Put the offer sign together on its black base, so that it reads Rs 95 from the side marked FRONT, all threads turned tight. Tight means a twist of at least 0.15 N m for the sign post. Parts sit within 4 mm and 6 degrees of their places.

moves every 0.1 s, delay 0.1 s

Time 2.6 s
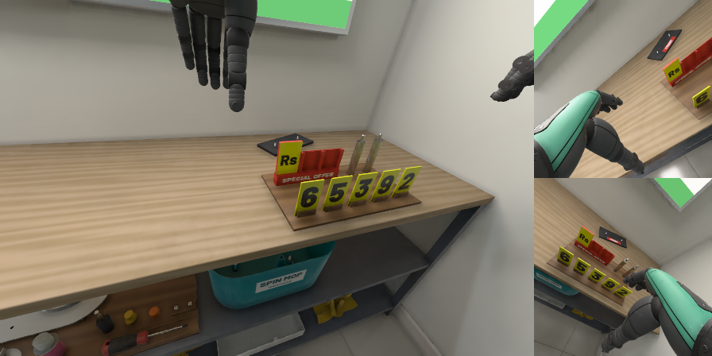C533 R591508319500600499471501596096t515488623i521606624m504606625r487607622l472604602e625516241 L488512319500600500530500405096t515512623i521394624m504394625r487393622l472396602e425490254 E483517

hold
R503500498500503500500
R508500496500507500500
R513500492500512500500
R517501490500516500500 L500499499
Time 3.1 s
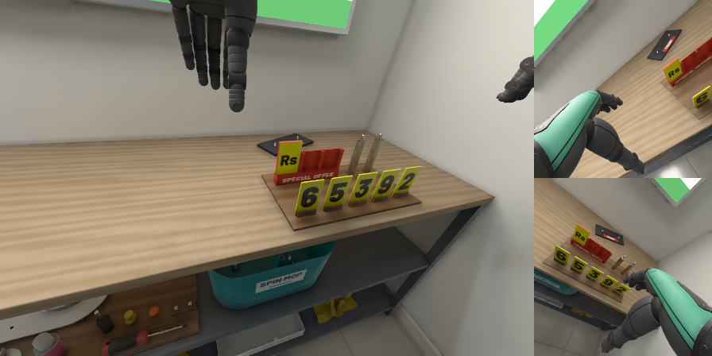C533 R594508318500600499480501598096t515488623i521606624m504606625r487607622l472604602e625516238 L488513319500600500530500405096t515512623i521394624m504394625r487393622l472396602e425490254 E483517

R520502489500518500500
R520502489500518500500
R520503489500518500500
R520504489500518500500
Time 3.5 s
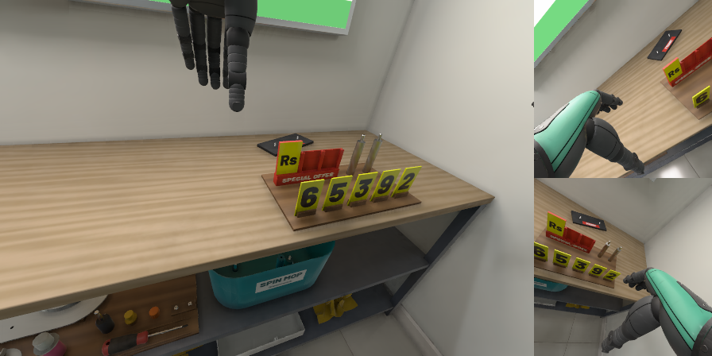C533 R603509314499600500506500600096t515488623i521606624m504606625r487607622l472604602e625516230 L488512319500600500530500405096t515512623i521394624m504394625r487393622l472396602e425490254 E483517

R520504489500518499500
R520504489500518499500
R520505489500518500500
R520505489500519500500
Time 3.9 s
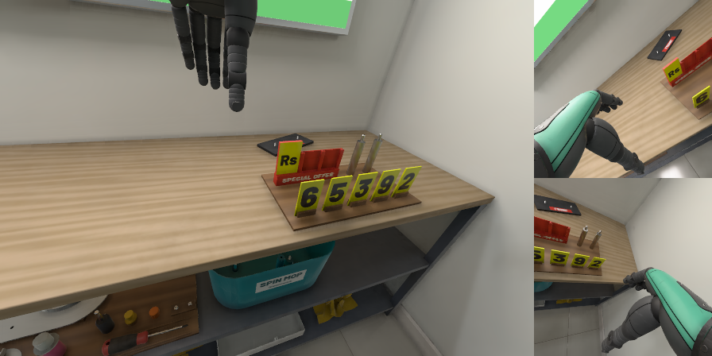C533 R611511309499600500532500595096t515488623i521606624m504606625r487607622l472604602e624515222 L488512319500600500530500405096t515512623i521394624m504394625r487393622l472396602e425490254 E483517

R520505489500519500500
R520505489500518499500
R520506489499518499500
R520505489499518500500
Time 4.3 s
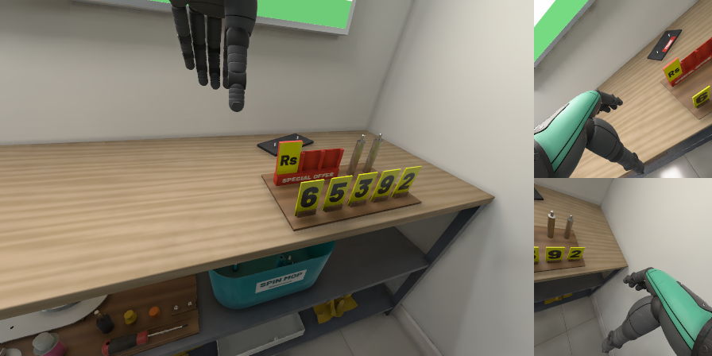C533 R620513305500600500556500583096t515488623i521606624m504606625r487607622l472604602e622513215 L488512319500600500530500405096t515512623i521394624m504394625r487393622l472396602e425490254 E483517

R517505491500516500500
R514504493500513500500
R509502495500509500500
hold
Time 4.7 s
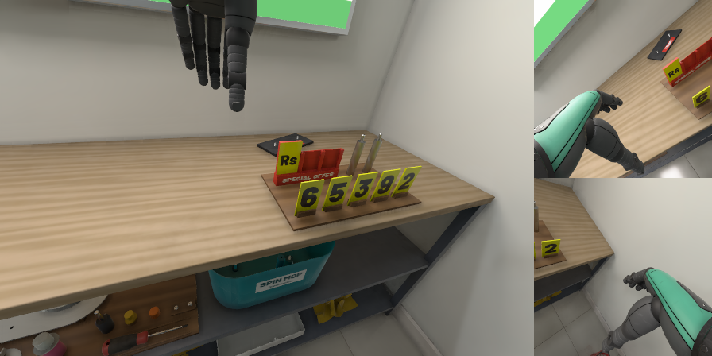C533 R625515302499600500570500571096t515488623i521606624m504606625r487607622l472604602e620511212 L488512319500600500530500405096t515512623i521394624m504394625r487393622l472396602e425490254 E483517

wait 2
R500500500
L501500500500500499500
L504501499499500496500
L508503498498500492500e496501499
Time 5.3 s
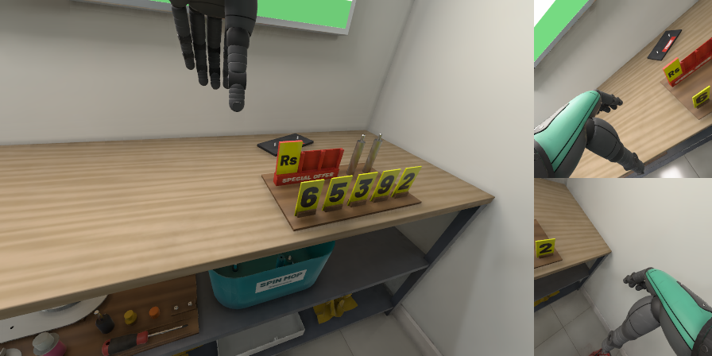C533 R626515302500600500571500570096t515488623i521606624m504606625r487607622l472604602e620511212 L488513319501600500530499405096t515512623i521394624m504394625r487393622l472396602e425490254 E483517

L512504497498499487500e494500497
L517504495497499483500e492501497
L521504493495498479500e490504498
L524501491493497474500e489503497
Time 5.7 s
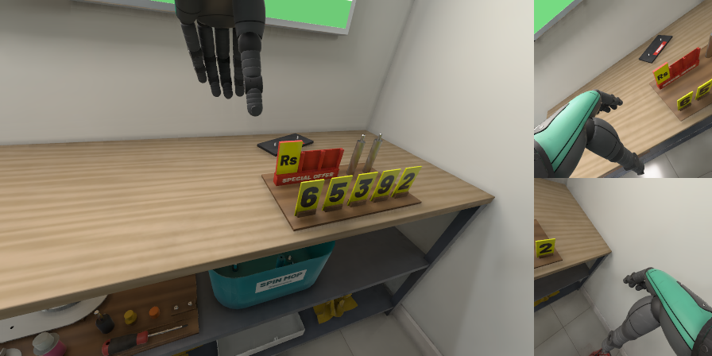C533 R626515302500600500571500570096t515488623i521606624m504606625r487607622l472604602e620511212 L495515317521598496530490405096t515512623i521394624m504394625r487393622l472396602e422491253 E483517

L527498489491495470500e487504496
L529493487488493466500e485505495
Re498497498 L531487485484491462500e484506495
L530479485480489458500e482507494
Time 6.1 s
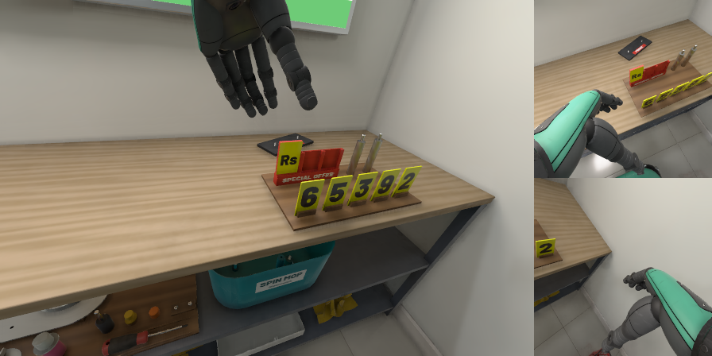C533 R626515302500600500571500570096t515488623i521606624m504606625r487607622l472604602e620511212 L508512312561578487527464411096t515512623i521394624m504394625r487393622l472396602e417493251 E483517

L526471486476487455500e481507493
L520463489471485452500e479509492
L512455494466482450500e479510491
L502449501461481449500e479511491
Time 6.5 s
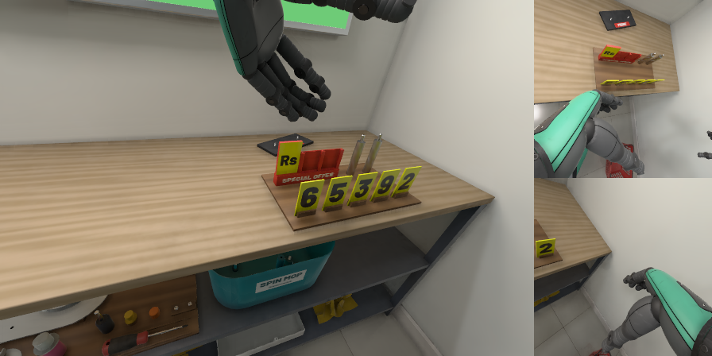C533 R626515302500600500571500570096t515488623i521606624m504606625r487607622l472604602e620511211 L520498307597519486506424436096t515512623i521394624m504394625r487393622l472396602e409496248 E483517

L490447509457480447500e479511490
L476449519453480446500e478512488
L462456528449480445500e478513487
L448466536446480443500e479514487
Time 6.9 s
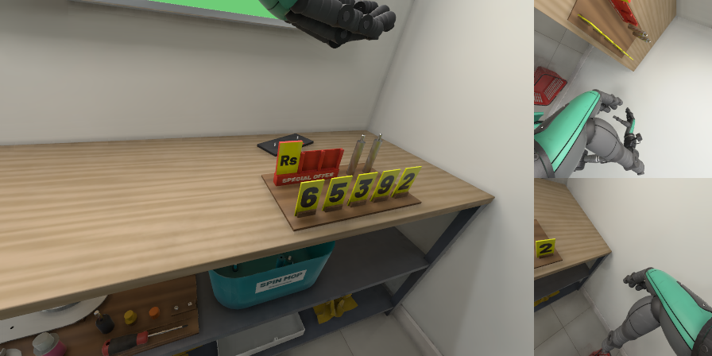C533 R626515302500600500571500570096t515488623i521606624m504606625r487607622l472604602e620511212 L514474314582450526452413484096t515512623i521394624m504394625r487393622l472396602e401500243 E483517

L437478540445481442500e478515485
L429492541446481442500
L425504537448481442500
L424515529451480443500
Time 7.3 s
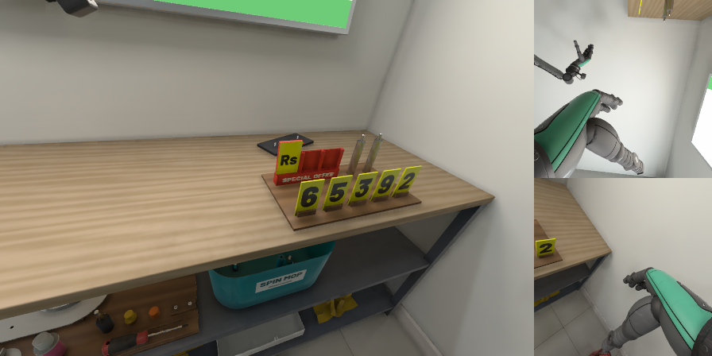C533 R626515302500600500571500570096t515488623i521606624m504606625r487607622l472604602e620511211 L485467332519451585403477509096t515512623i521394624m504394625r487393622l472396602e393505237 E483517

L426523518455480445500
L430527508460479448500
L436529497464478452500
L443530488467477456500
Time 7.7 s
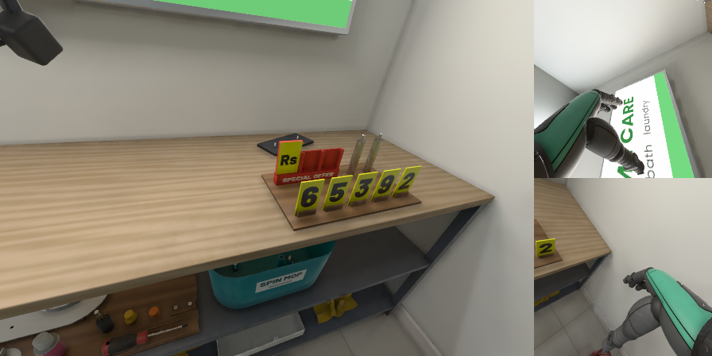C533 R626515302500600500571500570096t515488623i521606624m504606625r487607622l472604602e620511211 L454479339476514596417547472096t515512623i521394624m504394625r487393622l472396602e387510230 E483517

L448531480469477461500
L453532474471477465500
L457532469473477468500
L461532467475477471500
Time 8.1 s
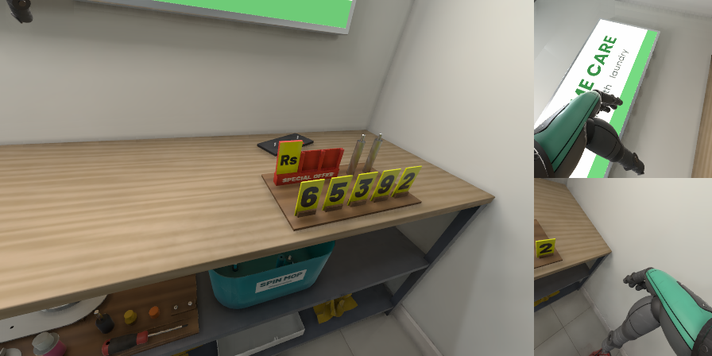C533 R626515302500600500571500570096t515488623i521606624m504606625r487607622l472604602e620511211 L433494329471566569465560428096t515512623i521394624m504394625r487393622l472396602e383512223 E483517

L466531465476477475500
L470529464477477478500
L473526463479478481500
L476524465481479484500
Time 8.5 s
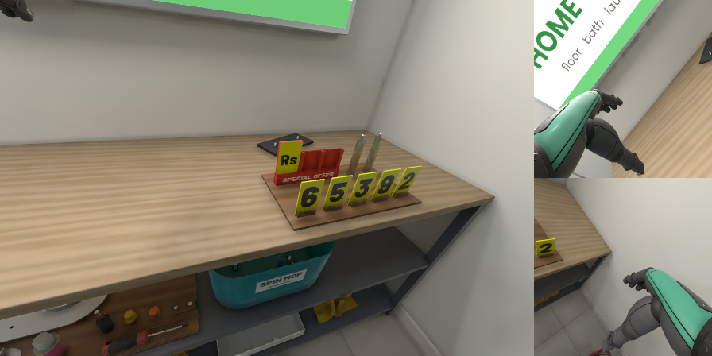C533 R626515302500600500571500570096t515488623i521606624m504606625r487607622l472604602e620511211 L420508313482592535510537408096t515512623i521394624m504394625r487393622l472396602e381514217 E483517

L479521467483481487500e498499488
L483518470485483489500
L486513474488485491500
L489511479490488494500
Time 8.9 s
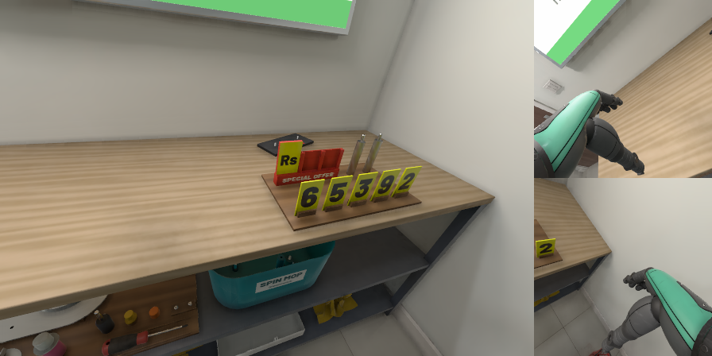C533 R626515302500600500571500570096t515488623i521606624m504606625r487607622l472604602e620511211 L412517299494599511539512409096t515512623i521394624m504394625r487393622l472396602e380515213 E483517

L492507484492491496500
L495505488494494497500
L497502493497496498500
hold
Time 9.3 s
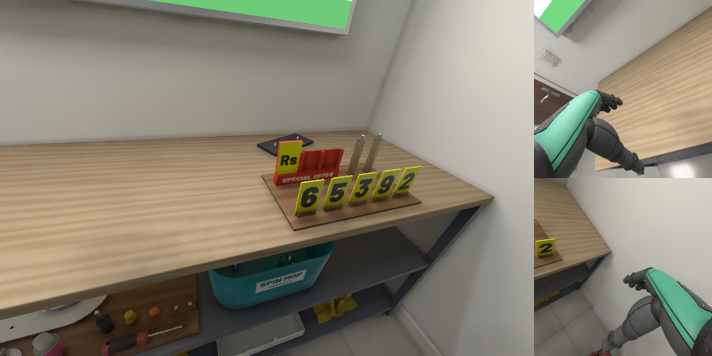C533 R626515302500600500571500570096t515488623i521606624m504606625r487607622l472604602e620511211 L410520292500600501550501414096t515512623i521394624m504394625r487393622l472396602e379516211 E483517

hold
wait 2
Li501500500r500511501l500502501
Li502500500m501500500r500542494l502524507
Li502500500m502500500r502563467l506554496
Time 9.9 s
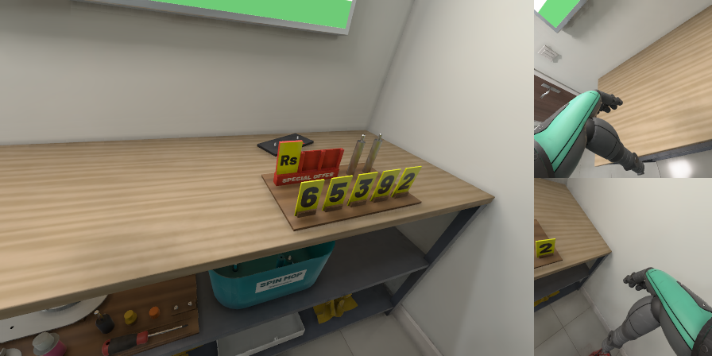C533 R626515302500600500571500570096t515488623i521606624m504606625r487607622l472604602e620511211 L410520292500600500551500414096t515512623i522394624m504394625r487401622l472398603e380515211 E483517

Lr503550448l507561468
Ll505538455
Ll501510466
Ll500499484
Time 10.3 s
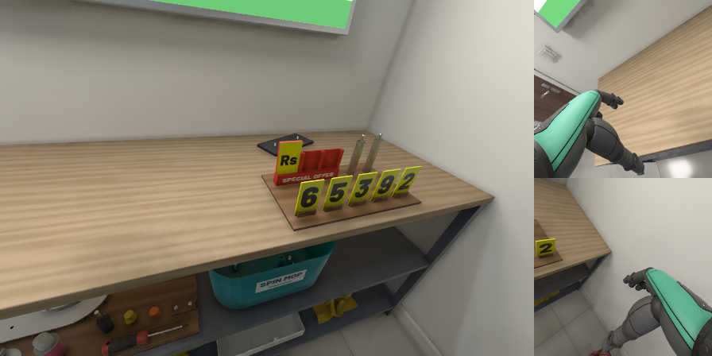C533 R626515302500600500571500570096t515488623i521606624m504606625r487607622l472604602e620511211 L410520292500600500551500414096t515512623i523394624m506394625r490460572l479463570e380515211 E483517

Li501502501r500499495l500499494
R496500498500498500500 L498502498t500494501i500509501m500506500
R489501496500494500500 L494505495500499500500t500489501i500514501m500512500
R480501492500489499500 L490507492500498500500t500488501i500512500m500512500r500500499
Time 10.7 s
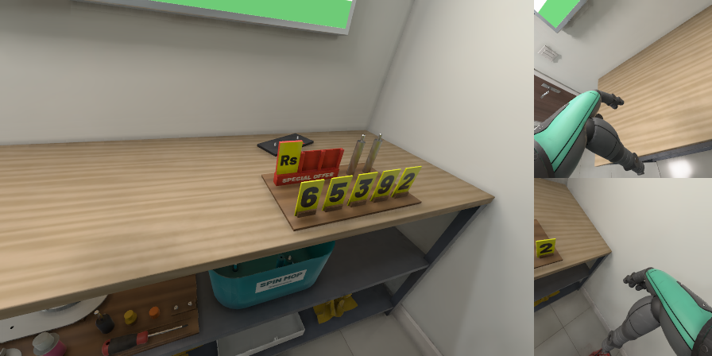C533 R625515301500600500570500572096t515488623i521606624m504606625r487607622l472604602e620512211 L409521291500600500551500414095t515509624i523401626m506397625r490459567l479461560e379516210 E483517

R471502489500484500500 L488507492500497500500t500488500i500509500m500512500
R466502487500482500500 L489507492t500495500i500504500m500505500
R465503487500481500500 L490508492499498500500t500495500m500505500
R465503487500480500500 L489508493499498500500t500495500i500502500m500502500l500500499
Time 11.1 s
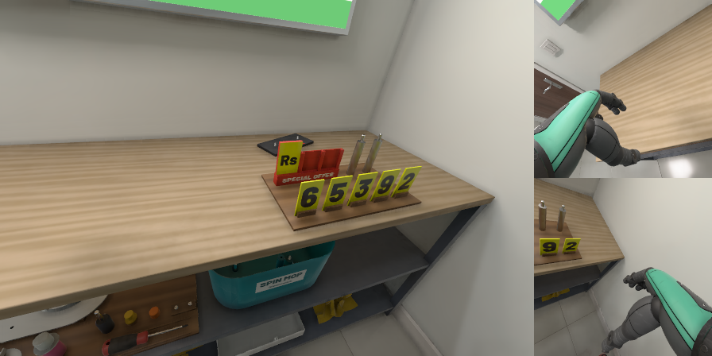C533 R613516297501600500552499585096t515488623i521606624m504606625r487607622l472604602e621517208 L405524288500600500554500416071t515496624i523412626m506410625r490460566l479461560e378520206 E483517

R464503487499480501500 L489507493500497500500t500488500i500505500m500505500r500500497l501500498
R464502487499480501500 L489507492t500497500i500501500m500502500r500500499l501500500
R464502487500480501500 L490507492500498500500t500503500i500498500m501500500r500500501
R464502487500480500500 L489507492500498500500l500500501
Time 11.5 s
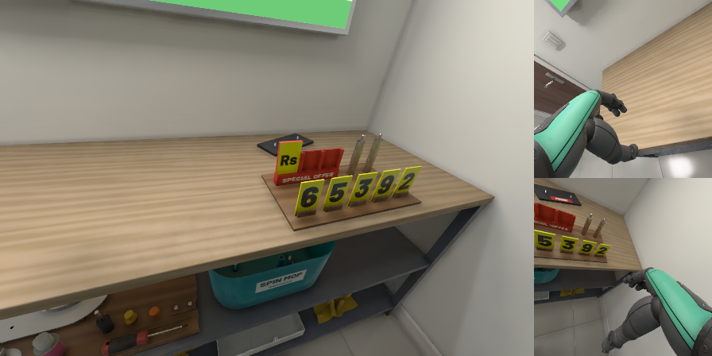C533 R598517291501600500526500597096t515488623i521606624m504606625r487607622l472604602e622523208 L400527285500600500557500418060t515489624i523415626m506414625r490460565l479461559e377523201 E483517

R464503487500480500500 L489507492500498500500m500499500
R464503487499480501500 L489508493500498500500
R464502487499480501500 L490508493499497500500
R464502487499480501500 L490507492
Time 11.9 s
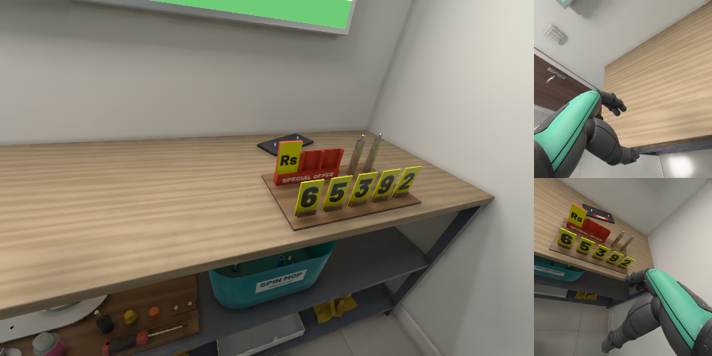C533 R583519286501600500498500600096t515488623i521606624m504606625r487607622l472604602e624526212 L396530282500600500559500419066t515494624i523412626m506413625r490460566l479461560e377526197 E483517

R464503487500480501500 L490507492500498500500
R464503487500481501500 L489507492500498500500
R465502487500481500500 L489508492500497501500
R469502489499483500500 L489508492
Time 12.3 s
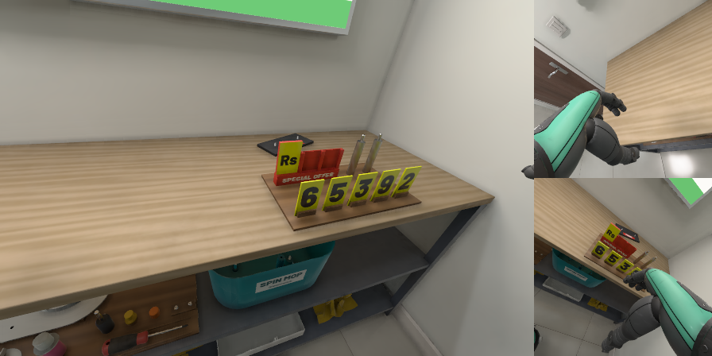C533 R569520280501600501471500596096t515488623i521606624m504606625r487607622l472604602e626528219 L392533279500600500562499421066t515494624i523412626m506413625r490460566l479461560e377529192 E483517

R476501492499487501500 L490508493500498500500
R486500495499492501500 L492505494
L497502497500499500500
R499500499
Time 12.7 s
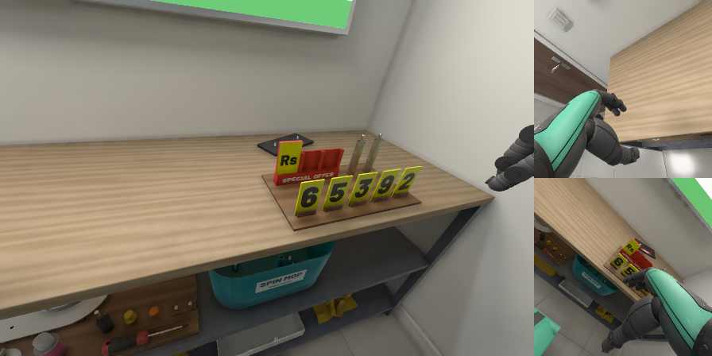C533 R560520277501600500455501590096t515488623i521606624m504606625r487607622l472604602e627527224 L388536276500600500564500423066t515494624i523412626m506413625r490460566l479461560e377531189 E483517

hold
hold
B502498496
B508492487
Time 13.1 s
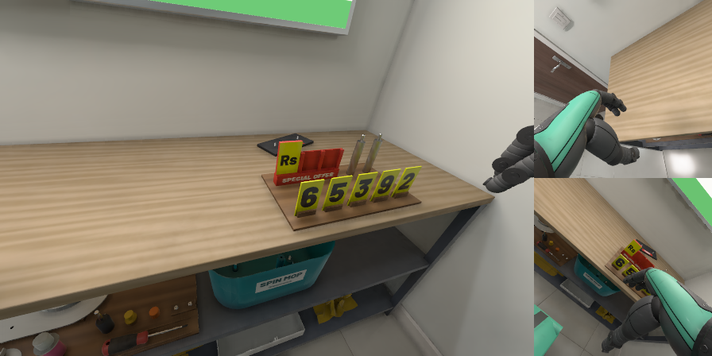C533 R560520277501600500455501590096t515488623i521606624m504606625r487607622l472604602e627527223 L388536276500600500564500423066t515494624i523412626m506413625r490460566l479461560e377531190 E483517

B516484473
B523475460
B529468449
B534462440
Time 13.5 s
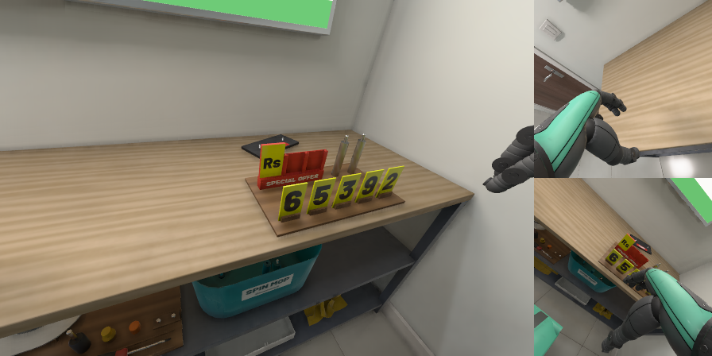C533 R560520277501600500455501590096t515488623i521606624m504606625r487607622l472604602e629527224 L388537276500600500564500423066t515494624i523412626m506413625r490460566l479461560e379531194 E483517

B538458434
B539456430
B539456430
B538457432
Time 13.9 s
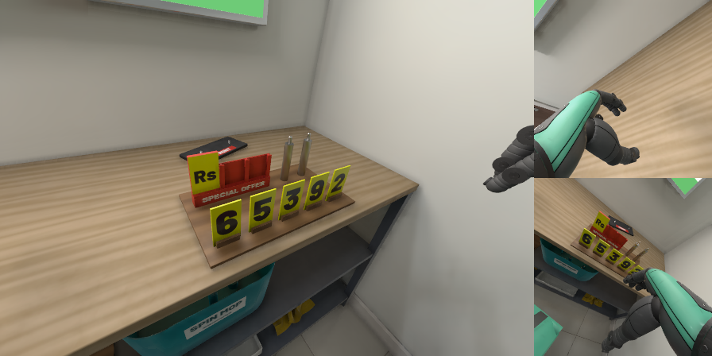C533 R560520277501600500455501590096t515488623i521606624m504606625r487607622l472604602e629527223 L388536276500600500564500423066t515494624i523412626m506413625r490460566l479461560e379531195 E483517

B535461438
B530467446
B525474457
B518481470
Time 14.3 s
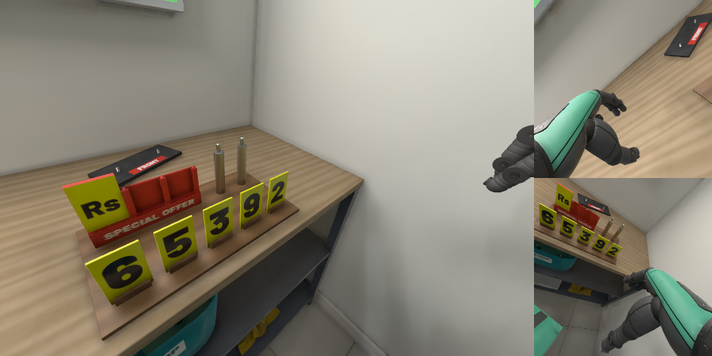C533 R560521277500600499455501590096t515488623i521606624m504606625r487607622l472604602e628527223 L388536276500600499564500423066t515494624i523412626m506413625r490460566l479461560e377531192 E483517

B510490484
hold
B501500499
B501499498
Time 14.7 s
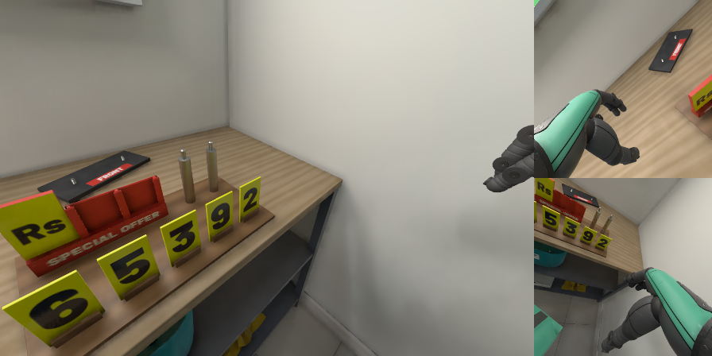C533 R560520277500600499455501590096t515488623i521606624m504606625r487607622l472604602e627527223 L388536276500600499564500423066t515494624i523412626m506413625r490460566l479461560e377531189 E483517

B502498497
B502497496
B503497495
B504496493
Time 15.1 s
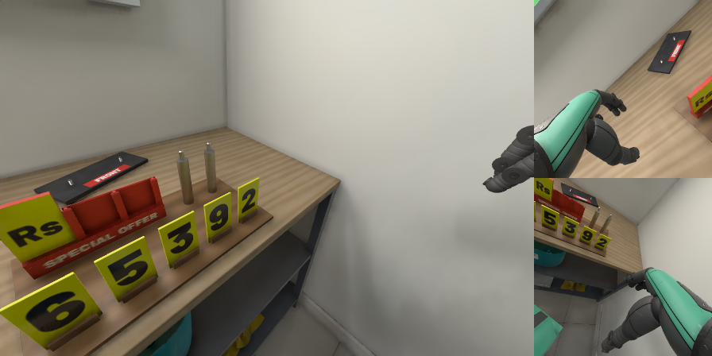C533 R560521277501600499455501590096t515488623i521606624m504606625r487607622l472604602e627527223 L388536276500600500564500423066t515494624i523412626m506413625r490460566l479461560e377531189 E483517

B505496492
B505495492
B505494491
B506493490
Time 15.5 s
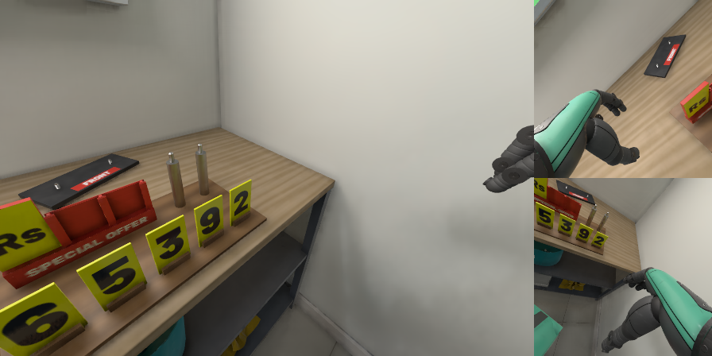C533 R560520277501600500455501590096t515488623i521606624m504606625r487607622l472604602e627527223 L388536276500600500564500423066t515494624i523412626m506413625r490460566l479461560e378531190 E483517

B507493489
B507493488
B507493487
B507493487
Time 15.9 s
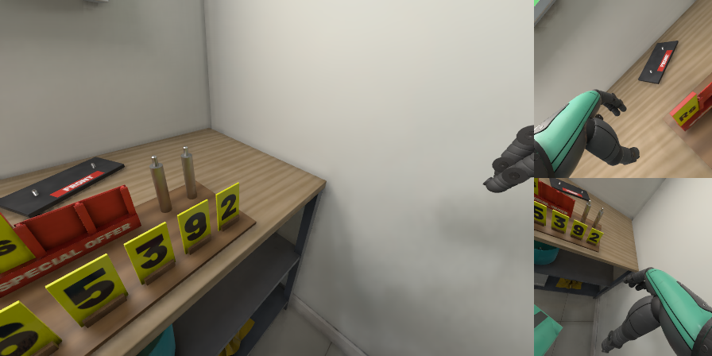C533 R560520277501600500455501590096t515488623i521606624m504606625r487607622l472604602e627527223 L388536276500600500564500423066t515494624i523412626m506413625r490460566l479461560e378531190 E483517

B508492487
B508492487
B508492487
B508492487
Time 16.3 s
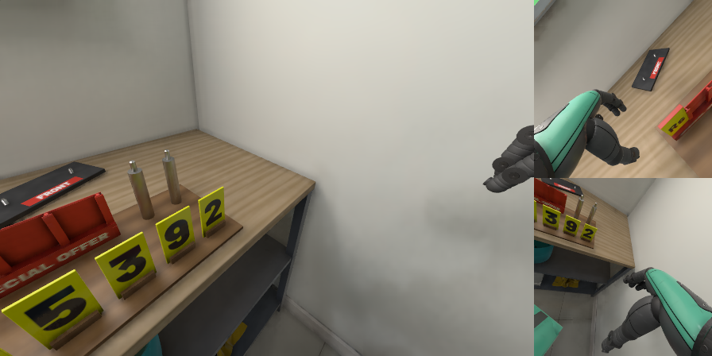C533 R560520277501600500455501590096t515488623i521606624m504606625r487607622l472604602e627527224 L388536276500600500564500423066t515494624i523412626m506413625r490460566l479461560e377531189 E483517

B508492486
B508492486
B508492487
B507492488
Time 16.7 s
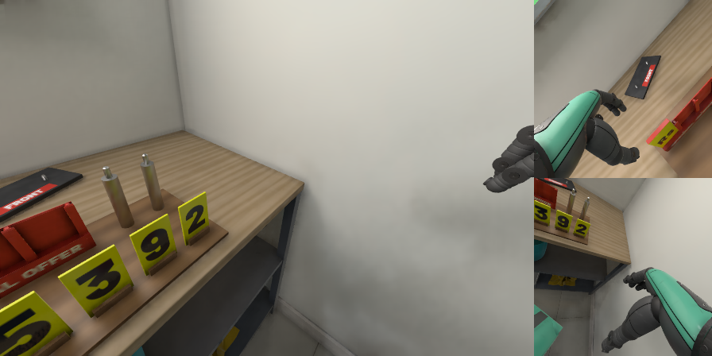C533 R560520277501600500455501590096t515488623i521606624m504606625r487607622l472604602e627527224 L388536276500600500564500423066t515494624i523412626m506413625r490460566l479461560e378531190 E483517

B507493488
B507493488
B507493489
B506494490
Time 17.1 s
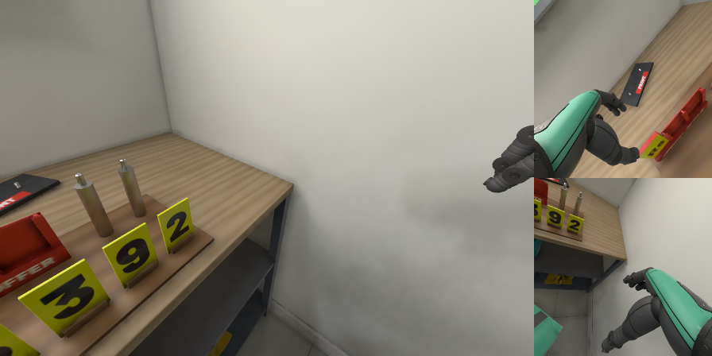C533 R560520277501600500455501590096t515488623i521606624m504606625r487607622l472604602e627527224 L388536276500600500564500423066t515494624i523412626m506413625r490460566l479461560e378531190 E483517

B505495491
B505495492
B504495493
B504496493
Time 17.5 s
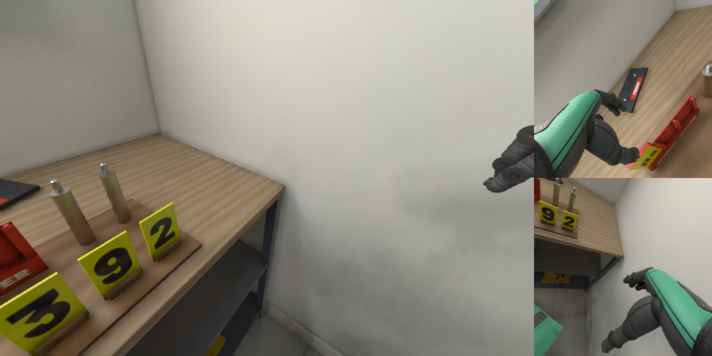C533 R560520277501600500455501590096t515488623i521606624m504606625r487607622l472604602e627527224 L388536276500600500564500423066t515494624i523412626m506413625r490460566l479461560e378531190 E483517

B503497494
B503497496
B502498497
hold
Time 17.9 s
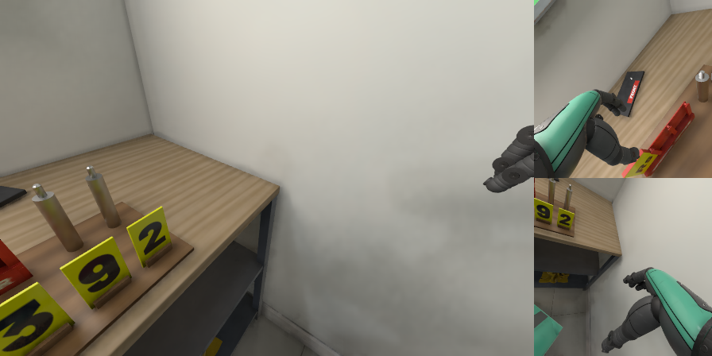C533 R560520277501600500455501590096t515488623i521606624m504606625r487607622l472604602e627527223 L388536276500600500564500423066t515494624i523412626m506413625r490460566l479461560e377531189 E483517

hold
hold
hold
hold
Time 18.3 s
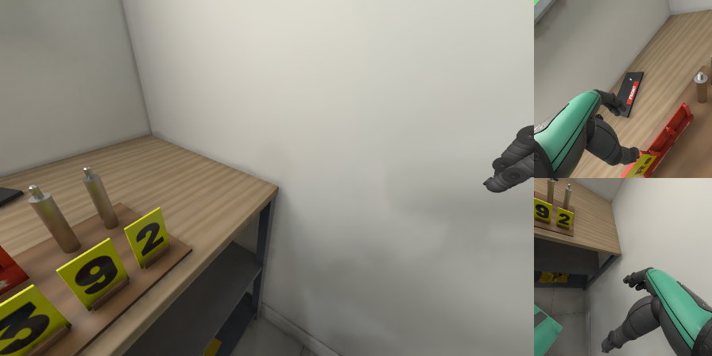C533 R560520277501600500455501590096t515488623i521606624m504606625r487607622l472604602e627527223 L388536276500600500564500423066t515494624i523412626m506413625r490460566l479461560e377531189 E483517

hold
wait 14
E502500
E518500
E547501
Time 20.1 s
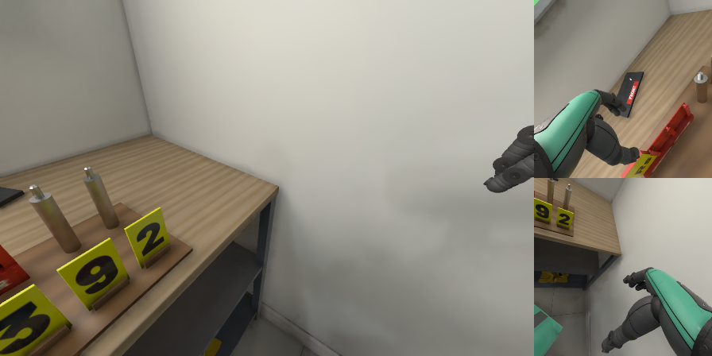C533 R561520276501600500457501590096t515488623i521606624m504606625r487607622l472604602e627527222 L389536277500600500563500422066t515494624i523412626m506413625r490460566l479461560e377531191 E484517

E582502
E612503
E629503
E629503
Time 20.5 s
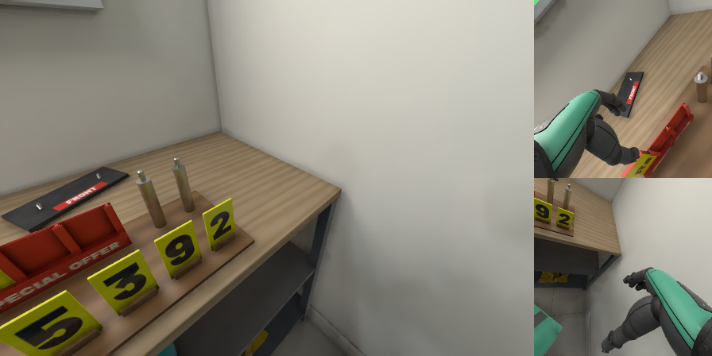C534 R575520250500600499493501600096t515488623i521606624m504606625r487607622l472604602e616527175 L415536315500600500530500405066t515494624i523412626m506413625r490460566l479461560e372531238 E506517

E611503
E579502
hold
hold
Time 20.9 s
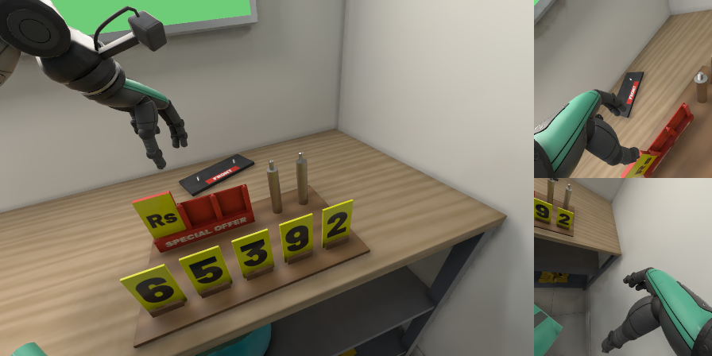C533 R578520221500600499530501595096t515488623i521606624m504606625r487607622l472604602e589527136 L454536340500600500492500400066t515494624i523412626m506413625r490460566l479461560e386531285 E529518

hold
hold
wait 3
L506500501500502500500
L514500502500504500500
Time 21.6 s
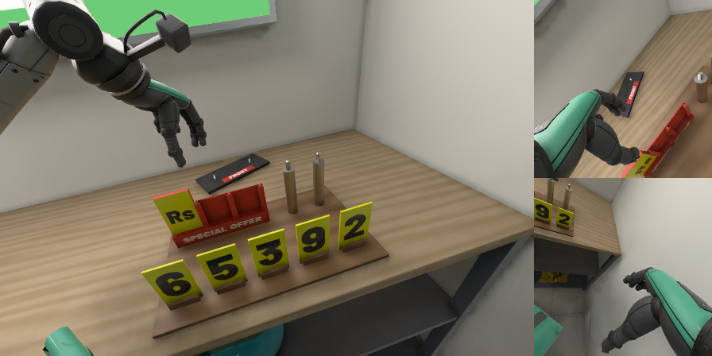C533 R578521219500600499532501595096t515488623i521606624m504606625r487607622l472604602e587527134 L457536341500600500490500401066t515494624i523412626m506413625r490460566l479461560e387531288 E530518

L527502504500506500500
L538505506500509500500
L547508507500511500500
L550510507500512500500
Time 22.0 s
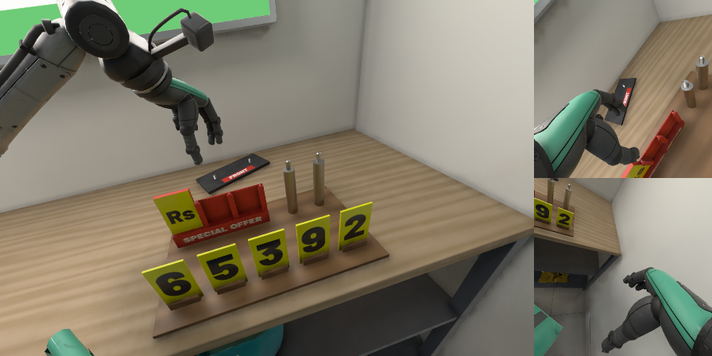C533 R578521219500600499532501595096t515488623i521606624m504606625r487607622l472604602e587527134 L469538343499600500479500402066t515494624i523412626m506413625r490460566l479461560e394527295 E530518

L551512507500513499500
L550513507501513499500
L547512507501512499500e526490517
L543510507500510499500e525491516
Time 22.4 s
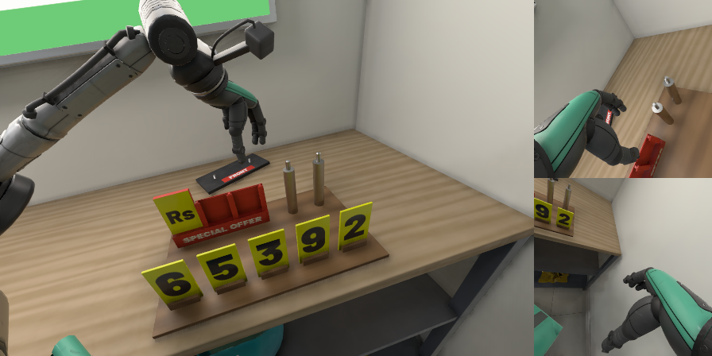C533 R578521219500600499532501595096t515488623i521606624m504606625r487607622l472604602e587527134 L489543346499600500462500407066t515494624i523412626m506413625r490460566l479461560e404524304 E530518

L532507505500508499500
L520505503501505499500
L509502501501502499500
hold
